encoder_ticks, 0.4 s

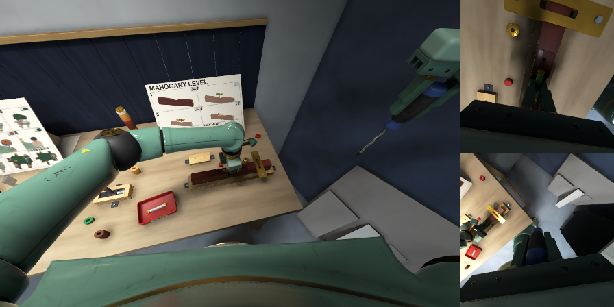R joints 131 77 -101 119 164 -141 -63, 334 -373 432, 0 -2 -100, -30 -95 2, 29. L joints 70 3 -97 74 96 -90 20, 426 -32 68, 0 -1 -100, -99 -16 0, 10. Torso joints 440. Base. Head -4 54. Camera 108 -5 627, 58 -4 -81, -6 -100 0
3540,2920,902,3398,3918,447,1326,29,2846,2086,939,2890,3144,1027,2279,10,440,0,0,2048,2007,2667

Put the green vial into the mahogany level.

3540,2919,902,3398,3919,446,1326,0,2842,2084,939,2884,3139,1032,2274,7,440,0,0,2048,2006,2667
